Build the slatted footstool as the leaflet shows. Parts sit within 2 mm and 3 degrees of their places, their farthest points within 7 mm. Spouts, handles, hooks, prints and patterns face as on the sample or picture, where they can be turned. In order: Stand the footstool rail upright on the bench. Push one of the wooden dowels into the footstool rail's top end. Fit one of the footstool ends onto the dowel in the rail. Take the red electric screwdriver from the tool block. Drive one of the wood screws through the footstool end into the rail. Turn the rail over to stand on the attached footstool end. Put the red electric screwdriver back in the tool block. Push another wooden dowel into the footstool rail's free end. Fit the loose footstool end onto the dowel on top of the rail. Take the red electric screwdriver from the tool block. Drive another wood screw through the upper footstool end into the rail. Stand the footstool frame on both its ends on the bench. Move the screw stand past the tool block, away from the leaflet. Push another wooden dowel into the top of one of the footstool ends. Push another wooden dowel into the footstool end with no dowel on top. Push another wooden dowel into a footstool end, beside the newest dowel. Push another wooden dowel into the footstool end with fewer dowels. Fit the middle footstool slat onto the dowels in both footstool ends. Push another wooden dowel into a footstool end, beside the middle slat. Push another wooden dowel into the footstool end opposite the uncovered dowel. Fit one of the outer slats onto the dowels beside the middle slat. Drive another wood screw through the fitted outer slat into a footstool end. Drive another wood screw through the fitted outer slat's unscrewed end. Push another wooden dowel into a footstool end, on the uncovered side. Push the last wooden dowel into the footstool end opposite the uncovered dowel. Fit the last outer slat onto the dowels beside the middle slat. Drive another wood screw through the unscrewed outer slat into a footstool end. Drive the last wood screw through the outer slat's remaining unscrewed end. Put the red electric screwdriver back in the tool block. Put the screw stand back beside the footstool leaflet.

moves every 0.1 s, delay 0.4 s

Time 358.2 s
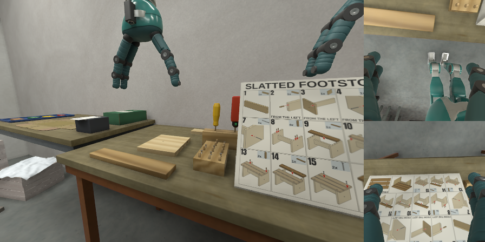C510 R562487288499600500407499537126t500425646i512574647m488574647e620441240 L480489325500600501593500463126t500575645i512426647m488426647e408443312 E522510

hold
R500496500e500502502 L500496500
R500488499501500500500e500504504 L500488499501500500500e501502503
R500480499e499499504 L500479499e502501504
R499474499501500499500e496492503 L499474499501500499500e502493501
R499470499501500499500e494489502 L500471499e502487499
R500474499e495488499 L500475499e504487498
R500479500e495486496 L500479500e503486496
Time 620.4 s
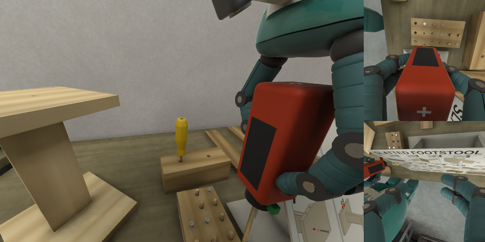C522 R584485294468594491592533520050t500466645i512533647m488533647e635455235 L523518275498600499479500598035t500526644i512474646m488474646e470412261 E500522

hold
hold
hold
hold
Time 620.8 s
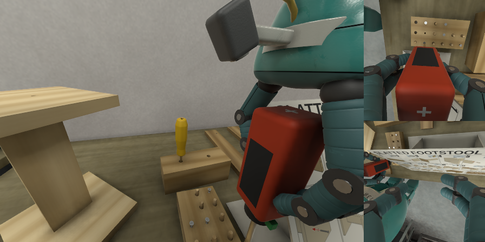C522 R584485294468594491592533520050t500466645i512533647m488533647e635455235 L524523275498600499478501598035t500526644i512474646m488474646e473414262 E500522

hold
hold
L500499499
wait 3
L500502500
L500505501
L500508501
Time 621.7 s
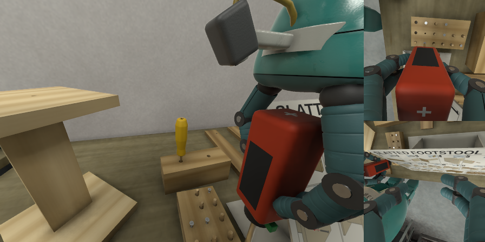C522 R584485294468594491592533520050t500466645i512533647m488533647e635455235 L524524275498600499478501598035t500526644i512474646m488474646e473414262 E500522

L500508500
L499508499
L499506499
Lt500456474i500539481
hold
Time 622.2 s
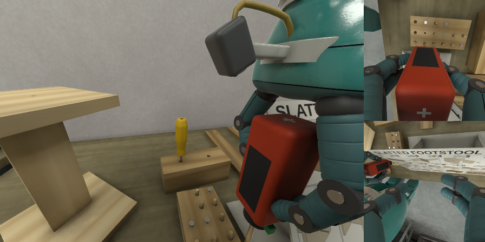C522 R584485294468594491592533520050t500466645i512533647m488533647e635455235 L524525275498600499478500598035t500526644i512474646m488474646e474415263 E500522

hold
hold
hold
hold
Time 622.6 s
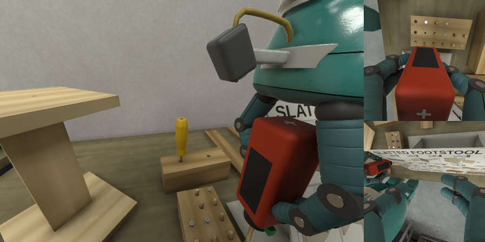C522 R584486294468594491592533520050t500466645i512533647m488533647e635455235 L525526275498600499478501598035t500526644i512474646m488474646e474416263 E500522

hold
hold
hold
hold
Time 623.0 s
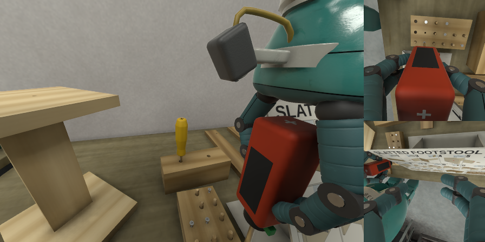C522 R584485294468594491592533520050t500466645i512533647m488533647e635455235 L524526275498600499478501598035t500526644i512474646m488474646e474416263 E500522

hold
hold
hold
hold
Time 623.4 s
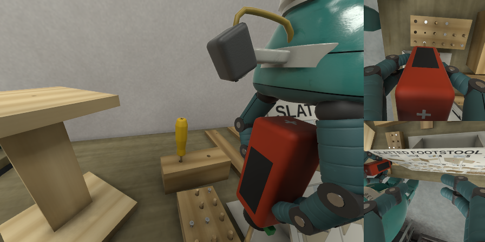C522 R584485294468594491592533520050t500466645i512533647m488533647e635455235 L524526275498600499478500598035t500526644i512474646m488474646e474416263 E500522

hold
hold
Rt500492500i500508500m500507500 L499498499
Rt500484500i500516500m500516500 L499491499
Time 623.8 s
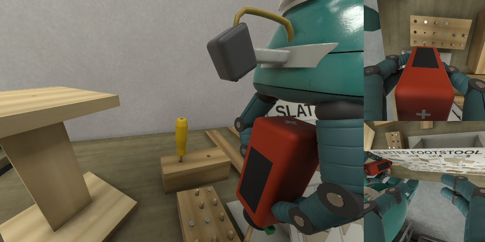C522 R584485294468594491592533520050t500466645i512533647m488533647e635455235 L524526275498600499478500598035t500526644i512474646m488474646e474416263 E500522

Rt500478500i500522500m500521500 L500482500
R498500499 L500473500
R488500498502499502500t500491500 L498465501500499500500
R476501497505497505500 L494457503500498500500
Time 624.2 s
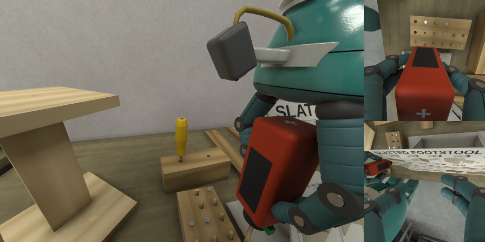C522 R584485294468594491592533520052t500465645i512534647m488534647e635455235 L524526275498600499478500598035t500526644i512474646m488474646e474416263 E500522

R462501495508495508500 L487453504500495500500
R453501493510494510500 L481451506499492500500
R448501492511494512500m500501500 L477450507499490500500
R448502493511494512500 L477451508500490500500e467485489
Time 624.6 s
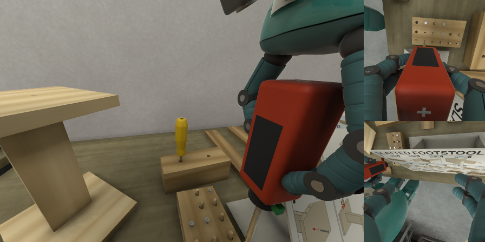C522 R582485293467594492592534521093t500444646i512554647m488554647e635455235 L524515275498600499478500597035t500526644i512474646m488474646e469410260 E500522

R449501495511494511500 L477452508500490501500e465490493
R449501498511494511500 L476453508500490501500e466494495
R449500504512495511500 L476452509500489500500e467496495
R449502509512495510500 L475453508500489500500e470501500
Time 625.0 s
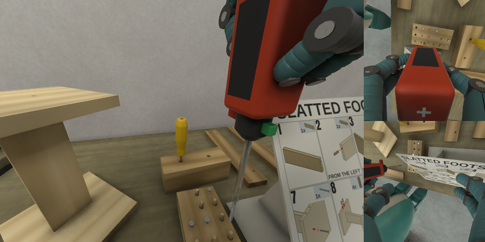C522 R563485291454589502584542534094t500444646i512556647m488555647e635456234 L516494278498600498468501595035t500526644i512474646m488474646e456401255 E500522

R450501513513495509500 L473454509500489500500e472500497
R450502515514496509500 L469459511500489500500e472503499
R450501515514496510500 L461471513500489501500
R451502515513496510500 L453485515499489501500
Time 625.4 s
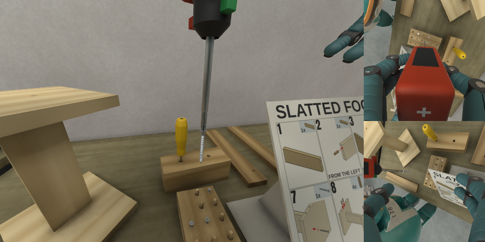C522 R543485290442581511574548547094t500444646i512556647m488555647e633461241 L507476281498600499455500589035t500526644i512474646m488474646e441398252 E500522

R451504514514497509500 L450493516500489500500
R452508512515497509500 L448498517500489500500
R458519504515497509500 L448499516500490501500
R465532496515498509500 L449499516500490501500
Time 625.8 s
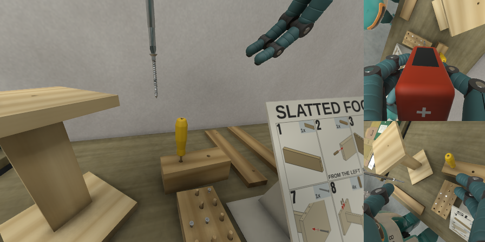C522 R518485296429567522563546563094t500444646i512556647m488555647e625469255 L491457286498600498439500579035t500526644i512474646m488474646e427399251 E500522

R473541489516498509500 L450499516500490500500
R477546484516498508500 L451499516500490500500e476509491
R480546482515499507500 L459499513500492501500
R480546481515500507500 L470498510500494501500
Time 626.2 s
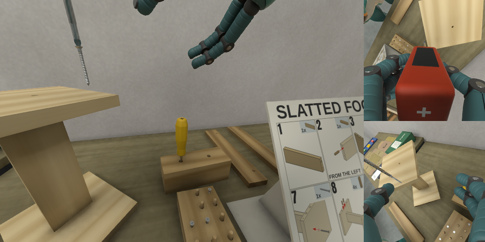C522 R498489301420551530553539575094t500444646i512556647m488555647e615480266 L469455293499600498427501568035t500526644i512474646m488474646e412403248 E500522

R481546480516501507500 L484499505500496501500
R482546479516501507500e482562451
R482546478515501507500e481554445
R481545478515502506500e476548441
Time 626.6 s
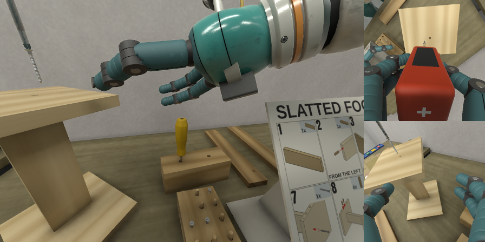C522 R486507295413533538547527584094t500444646i512556647m488555647e609506261 L448455299499600497418501557035t500526644i512474646m488474646e401407245 E500522

R475541483514502506500 Lt500456475i500539480
R468537490512501505500
R461523505508501503500
R458510517
